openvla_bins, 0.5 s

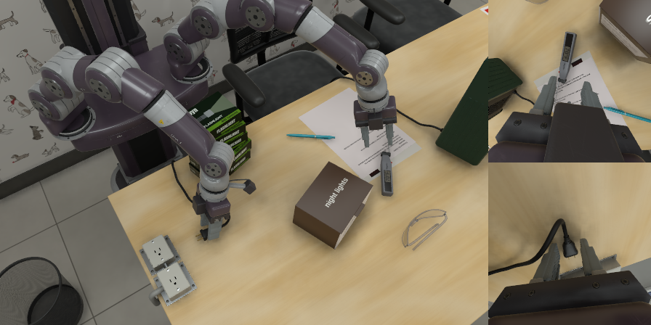R -87 165 1011, -13 76 63, 45 61 -65, 38. L 346 -59 1033, 31 66 69, -94 8 34, 46. Camera 954, -3 -56 -83

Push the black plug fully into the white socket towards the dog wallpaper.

128 131 133 128 128 128 102 128 128 128 128 128 128 124
